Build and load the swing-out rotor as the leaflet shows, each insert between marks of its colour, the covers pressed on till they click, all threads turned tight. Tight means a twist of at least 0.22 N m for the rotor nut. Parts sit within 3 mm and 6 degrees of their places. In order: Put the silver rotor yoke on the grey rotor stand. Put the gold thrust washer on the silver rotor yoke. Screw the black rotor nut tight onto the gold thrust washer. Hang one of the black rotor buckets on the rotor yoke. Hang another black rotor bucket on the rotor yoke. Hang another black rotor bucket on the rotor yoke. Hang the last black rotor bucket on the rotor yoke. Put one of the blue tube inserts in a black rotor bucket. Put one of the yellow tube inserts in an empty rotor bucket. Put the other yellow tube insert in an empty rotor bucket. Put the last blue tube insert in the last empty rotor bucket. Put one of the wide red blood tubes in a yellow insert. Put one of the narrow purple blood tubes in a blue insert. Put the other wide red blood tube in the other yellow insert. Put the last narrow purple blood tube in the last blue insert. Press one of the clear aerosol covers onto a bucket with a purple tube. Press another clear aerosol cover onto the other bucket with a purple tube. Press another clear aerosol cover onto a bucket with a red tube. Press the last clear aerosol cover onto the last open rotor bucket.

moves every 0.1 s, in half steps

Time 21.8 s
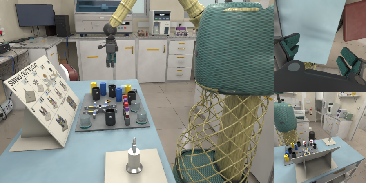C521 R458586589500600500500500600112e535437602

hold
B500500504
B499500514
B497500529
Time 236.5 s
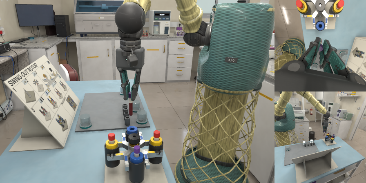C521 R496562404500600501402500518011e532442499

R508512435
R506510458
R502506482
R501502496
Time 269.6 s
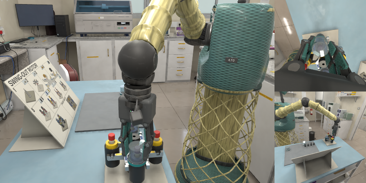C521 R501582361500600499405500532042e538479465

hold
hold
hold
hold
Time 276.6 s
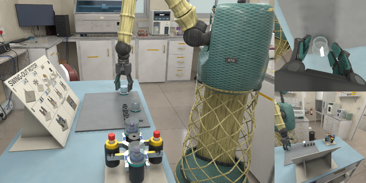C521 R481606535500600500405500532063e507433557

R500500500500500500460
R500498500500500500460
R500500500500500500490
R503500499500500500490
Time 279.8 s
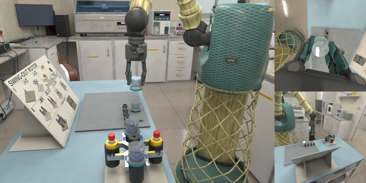C521 R500565448499600501400499510042e533423529

R523502388498492499500
R522502389498492499500
R522502389499492502500e500536432
R523502390499492502500e503538432
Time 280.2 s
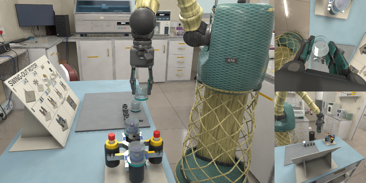C521 R505565424499600501400499504042e534430513

R523500390498492499500e507540430
R523502390498492499500e510542432
R522502392497492501500
R522502392497492501500
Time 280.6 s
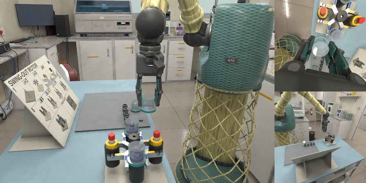C521 R510565400500600501400500498042e536440498

R521502394498492499500
R521512401500492500500
R517524415499494502500
R513534448497496501500
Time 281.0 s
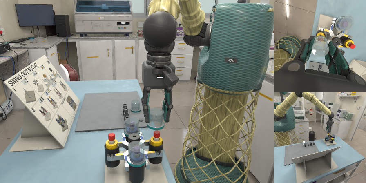C521 R514568382500600501400500493042e539452483

R505534482
R499520502
hold
R500500500
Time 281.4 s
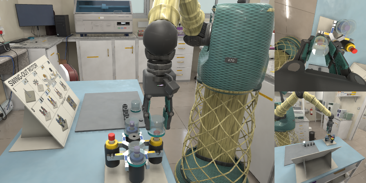C521 R515572380500600500400500492042e539455481

hold
hold
R499504502501500498500
R499508502501500496500
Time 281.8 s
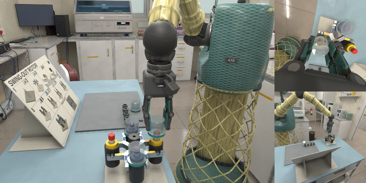C521 R515573380500600500400500492042e539455481

R497510501501500496500
R497512501501500496500
R497512501501500496500
R498510499501500496500
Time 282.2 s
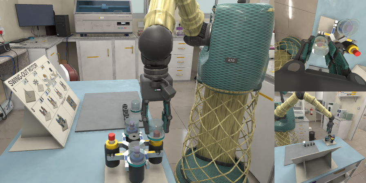C521 R514576380504600501400504492042e536458480

R498510499501500496500
R500510500501500496500
R500510500499500494500
R500510500
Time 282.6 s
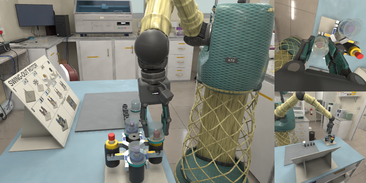C521 R514578379508600501401508492042e533460480

R499512502
R502508501
R507504500
R507502500499500504500
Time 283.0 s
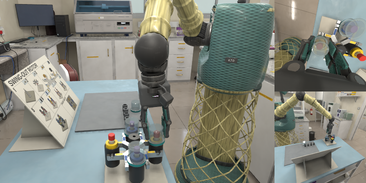C521 R514580380508600501401508492042e532461480

R504502501499500509500
R502502501500500507500
R497502501502500501500
R494502498501500491500
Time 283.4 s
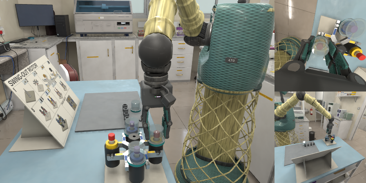C521 R514580380505600501400505492042e535460479

R493504500502500487500
R497502501501500491500
R504500501
R512500501498500506500
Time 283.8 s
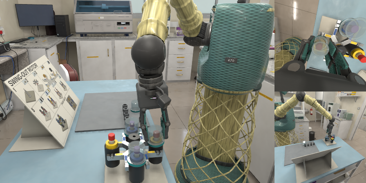C521 R514581380510599501401510492042e531463479

R512500501498500513500
R507498500498500513500
R506500502500500507500
R502502501499500504500
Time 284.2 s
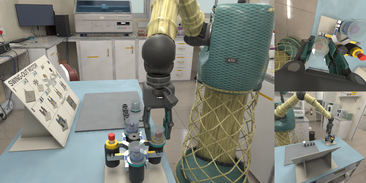C521 R515581380502600500400502492042e537459478

R501504498499500504500
R503502499499500504500
R504502501499500504500
R502502501
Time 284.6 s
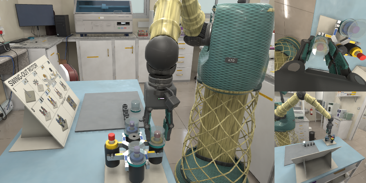C521 R515582380498600500400498492042e539459478

R497504501501500496500
R496504499
hold
hold
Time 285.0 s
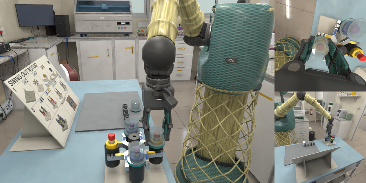C521 R515582380501600500400501492042e537460478

hold
R500504500
R500508500
R500512500
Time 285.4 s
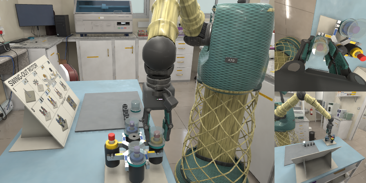C521 R515582380501600500400501492042e537460478

R500516500
R500522500501500498500
R500526500
R499502497500500500500
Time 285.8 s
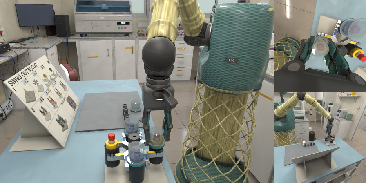C521 R515582380501600500400501492042e537460477

hold
R498502499
hold
hold
hold
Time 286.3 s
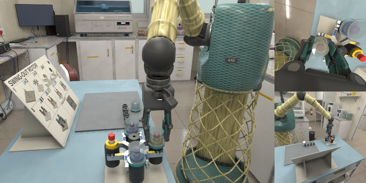C521 R515582379501600500400501492042e537460478

R500500500
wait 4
R500500500500500500511
hold
hold
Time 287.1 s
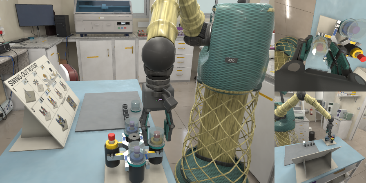C521 R515583379501600500400501492053e537460478

hold
R502490501
R502476501
R499456509500502500500
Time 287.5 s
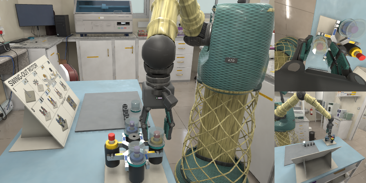C521 R515580379501600500400501492053e537459478

R498438525500508500500
R492436550500516500510
R490454583502522501500
R486476604502528501500
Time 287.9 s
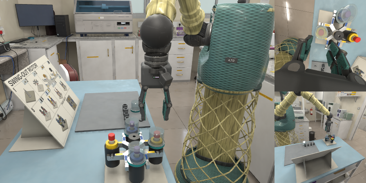C521 R513569390500600500400500503053e539447488

R484490610500532500500
R483496611501532498500
R485498611503532499500
R485500611503532499500
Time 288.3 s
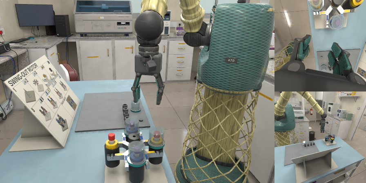C521 R509568414501600499404501526063e541434502

R485500611502532501500
R483500611502532501500
R483502611502530501500
R484510610503530499500
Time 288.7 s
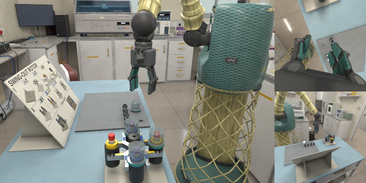C521 R506568438500600499412501548063e543426514

R485518608503532499500
R484526605502532501500
R484534605502530501500
R486544599502528501500
